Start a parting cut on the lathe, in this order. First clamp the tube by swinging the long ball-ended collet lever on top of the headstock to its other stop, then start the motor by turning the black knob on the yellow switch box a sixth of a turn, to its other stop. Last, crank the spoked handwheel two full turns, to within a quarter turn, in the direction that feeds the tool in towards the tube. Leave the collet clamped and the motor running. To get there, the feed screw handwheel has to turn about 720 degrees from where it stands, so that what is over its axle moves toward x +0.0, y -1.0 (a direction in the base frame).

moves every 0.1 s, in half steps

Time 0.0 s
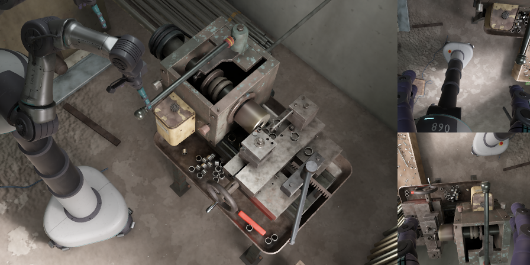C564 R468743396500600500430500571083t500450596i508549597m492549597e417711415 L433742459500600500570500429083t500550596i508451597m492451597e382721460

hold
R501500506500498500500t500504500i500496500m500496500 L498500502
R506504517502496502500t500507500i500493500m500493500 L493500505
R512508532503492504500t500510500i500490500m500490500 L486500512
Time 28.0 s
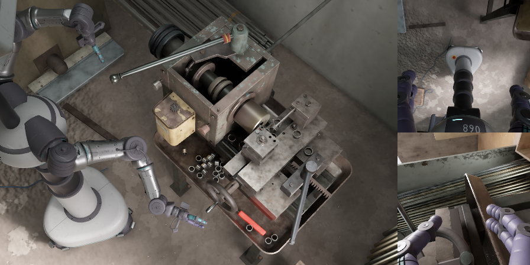C564 R512888350593514466489599511042t500474596i508527597m492526597e451850405 L419804473500600500570500429083t500550596i508451597m492451597e365776475

R473500474
R484498484
R493498493
hold
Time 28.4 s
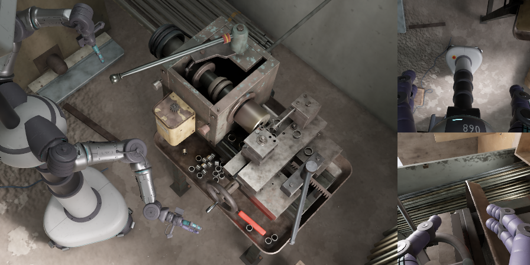C564 R508888347593514466489599511042t500473596i508527597m492526597e451851404 L419804473500600500570500429083t500550596i508451597m492451597e365776475

R500500500
hold
hold
hold
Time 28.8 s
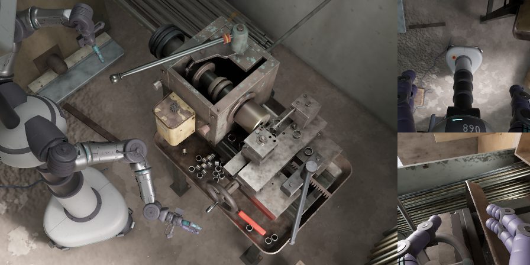C564 R508888346593514466489599511042t500473596i508527597m492526597e451851404 L419804473500600500570500429083t500550596i508451597m492451597e365776475

hold
hold
hold
hold
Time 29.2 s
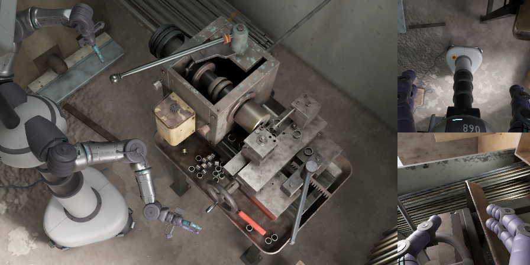C564 R508888347593514466489599511042t500473596i508527597m492526597e451851404 L419804473500600500570500429083t500550596i508451597m492451597e365776475

hold
hold
hold
hold
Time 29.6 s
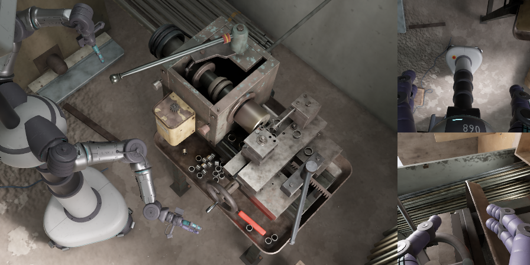C564 R508888347593514466489599511042t500473596i508527597m492526597e451851404 L419804473500600500570500429083t500550596i508451597m492451597e365776475

hold
hold
hold
hold
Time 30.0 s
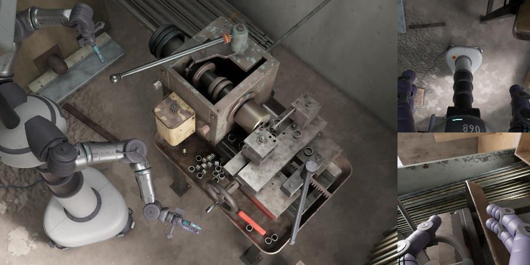C564 R508888347593514466489599511042t500473596i508527597m492526597e451851404 L419804473500600500570500429083t500550596i508451597m492451597e365776475

done
